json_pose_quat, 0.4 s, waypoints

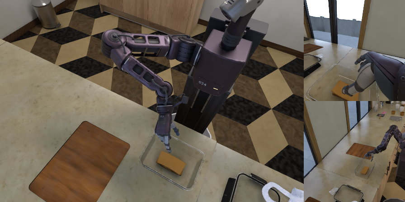R 431 -36 177, 14 59 -79, 99 -1 17, 48, tips 13 -2 104, 13 81 104, 5 36 62, -8 34 55, -18 33 50. Camera 717 -17 841, -51 -22 -83, -46 88 5
{"arm": {"position": [0.431, -0.036, 0.177], "rotation": [0.161, -0.656, -0.683, -0.278], "gripper": 0.048, "thumb": [0.013, -0.002, 0.104], "index": [0.013, 0.081, 0.104], "middle": [0.005, 0.036, 0.062], "ring": [-0.008, 0.034, 0.055], "little": [-0.018, 0.033, 0.050]}}

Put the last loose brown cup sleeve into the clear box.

{"done": true}
